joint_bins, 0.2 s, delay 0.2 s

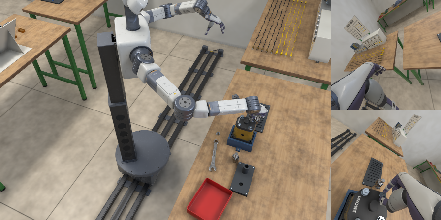R joints 70 65 -70 64 107 -61 -47, 616 -481 181, 0 -1 -100, 79 61 -1, 5, tips 17 33 124, 16 59 125, 7 45 62, -10 42 56, -22 42 51. L joints 69 45 -53 108 52 -93 49, 590 205 298, 0 0 -100, -100 0 0, 96, tips 15 12 123, 21 -106 124, 4 -106 125, -13 -107 122, -28 -104 102. Torso joints 816. Base. Camera 9 -1438 1372, 9 68 -73, 99 -17 -3

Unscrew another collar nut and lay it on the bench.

140 103 128 80 124 89 71 0 127 124 130 127 133 131 128 128 128 128 128 128 128 128 128 128 128 128 128 128 128 128 255 128 128 128 128 128 128 128 128 128 128 128 128 128 128 128 128 128 128 128
